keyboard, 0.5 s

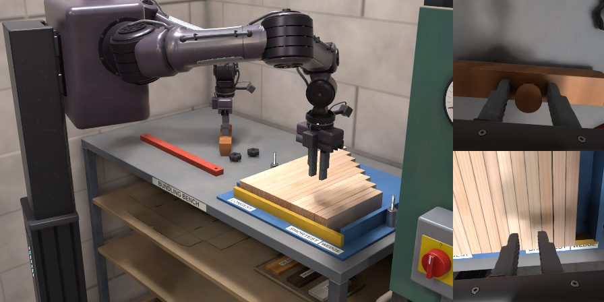R 219 551 1287, 0 100 0, 66 0 -76, 22. L -10 625 1844, 0 100 0, -3 0 -100, 45. Base. Camera 685, 0 36 93, 100 1 0

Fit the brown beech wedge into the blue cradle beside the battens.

L> x40
